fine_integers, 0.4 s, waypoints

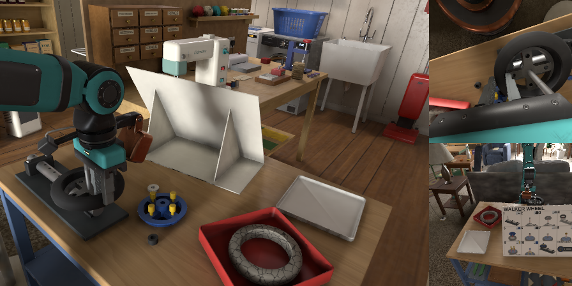R 403 189 97, 0 -1 -100, -34 94 0, 23. Camera 337 -352 488, 45 77 -45, 88 -47 7
40329,18864,9739,5450,-30890,68,2252

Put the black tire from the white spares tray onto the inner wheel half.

40343,18808,9125,5447,-30886,23,12
